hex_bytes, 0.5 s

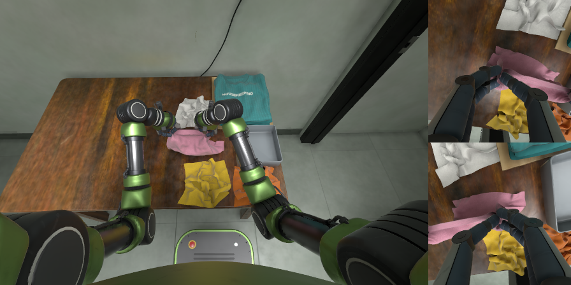R -30 703 455, -2 97 22, 99 5 -13, 0, tips 0 -8 146, 12 4 147, -12 5 147. L -186 702 454, 1 97 23, 98 -6 20, 0, tips 0 8 146, 12 -5 147, -12 -5 147. Base. Head 0 60. Camera 859, 0 87 50, 100 0 0

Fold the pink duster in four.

99169D60B81488E7F9FFF8008008008008008008008008009F57465FF7EC89079CFFF800800800800800800800800800800800800800800
